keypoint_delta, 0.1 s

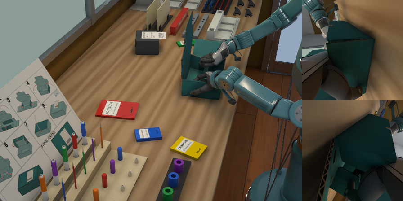R 211 835 1573, -88 37 29, -30 1 -95, 0, tips 18 36 106, 19 51 108, 6 45 63. L 174 850 1371, -73 65 20, -22 6 -97, 27, tips 16 -28 122, 21 -71 124, 4 -69 124. Base. Camera 879, 0 55 84, 100 -1 0

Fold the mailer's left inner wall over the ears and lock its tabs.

R501516500496487503494487495t502517490i504485488m500500500 L499500501501496516490502465t504468487i499524492m500512497 B500500500
